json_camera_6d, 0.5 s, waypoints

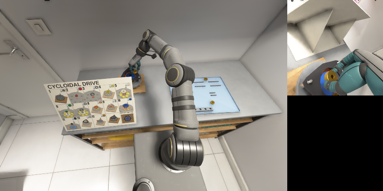R -55 -158 735, 1 56 83, -90 37 -24, 11, tips 13 23 104, 13 55 105, 6 37 53. Base. Head -6 57. Camera 689, 0 -55 -83
{"arm": {"position": [-0.055, -0.158, 0.735], "rotation": [0.441, 0.743, -0.503, -0.897, 0.371, -0.239], "gripper": 0.011, "thumb": [0.013, 0.023, 0.104], "index": [0.013, 0.055, 0.105], "middle": [0.006, 0.037, 0.053]}, "base": [0.000, 0.000, 0.000], "head": [-0.103, 0.987]}

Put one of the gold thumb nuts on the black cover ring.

{"arm": {"position": [-0.150, -0.136, 0.727], "rotation": [0.465, 0.735, -0.494, -0.885, 0.387, -0.258], "gripper": 0.000, "thumb": [0.014, 0.038, 0.100], "index": [0.015, 0.041, 0.100], "middle": [0.006, 0.037, 0.053]}, "base": [0.000, 0.000, 0.000], "head": [-0.103, 0.987]}
